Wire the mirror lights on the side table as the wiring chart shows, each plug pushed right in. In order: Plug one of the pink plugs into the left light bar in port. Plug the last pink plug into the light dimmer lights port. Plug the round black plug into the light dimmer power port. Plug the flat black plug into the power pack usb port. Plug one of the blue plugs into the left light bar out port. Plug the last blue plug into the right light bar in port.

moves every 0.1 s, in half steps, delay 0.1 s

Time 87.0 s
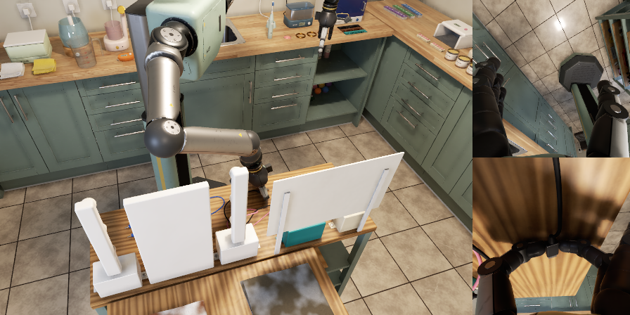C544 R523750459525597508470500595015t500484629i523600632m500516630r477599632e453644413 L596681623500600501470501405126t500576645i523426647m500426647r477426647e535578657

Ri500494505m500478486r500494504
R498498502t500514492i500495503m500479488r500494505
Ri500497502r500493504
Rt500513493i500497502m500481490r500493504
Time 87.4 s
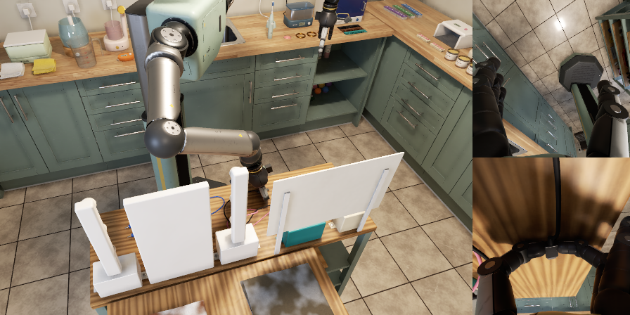C544 R523750459524597508470500595011t500485628i523592638m500514628r477593637e453644413 L596680623500600501470501405126t500576645i523426647m500426647r477426647e535578657

R498496500t500509495i500493504m500486494r500493504
R498490500t500506497m500491497r500493504
R500480500500502500500i500495503r500493504
R506466499502510500500i500496502r500493503
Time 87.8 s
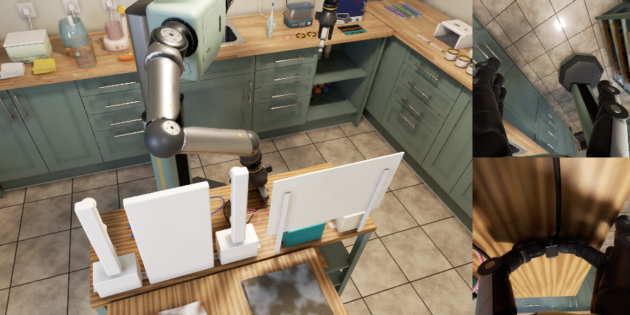C544 R523749459525597508470500595012t500485628i523586642m500514629r477585642e453643413 L596680623500600501470501405126t500576645i523426647m500426647r477426647e535578657

R511456498506518501500i500496502
R517448495508528501500i500498501r500497501
R526442492508534501500i500498501e512476498
R532446493506536501500
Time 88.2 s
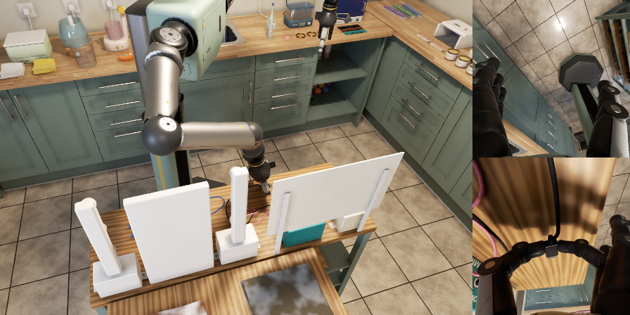C544 R526740458525596508483496598012t500485628i523582644m500514630r477578645e452641413 L596680623500600501470501405126t500576645i523426647m500426647r477426647e535578657

R540450492506536501500
R546460491508536501500i500499500
R554466488506536501500i500499500
R558476491504536501500t500507495i500499500m500489495
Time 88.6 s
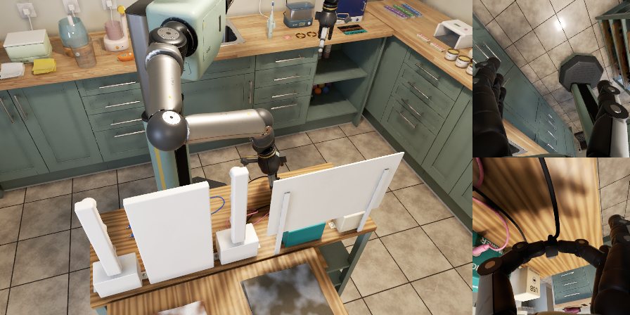C544 R535730456527596506511491599012t500485628i523581644m500514630r477578645e457637413 L596680623500600501470501405126t500576645i523426647m500426647r477426647e535578657

R564480490504538499500t500507496i500498501m500491496
R564488490504538499500t500507495m500489495
R567494488504536501500t500507496m500491496
R569500489504536501500
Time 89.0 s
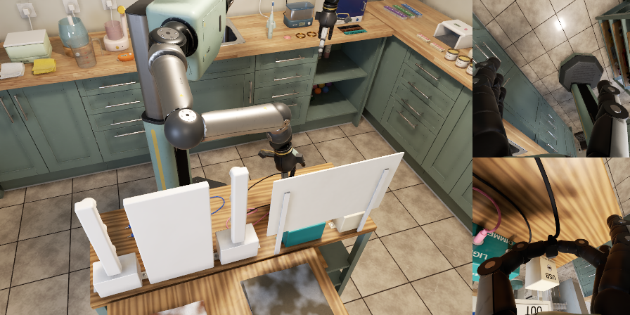C544 R547726453528596502534488593012t500485628i523579645m500514630r477578645e467637415 L597681623500600501470501405126t500576645i523426647m500426647r477426647e535578657

R568504491504538499500
R566510492502538498500e562506528
R564514492502536498500t500507495m500489495
R564518490502538498500t500509494m500487493
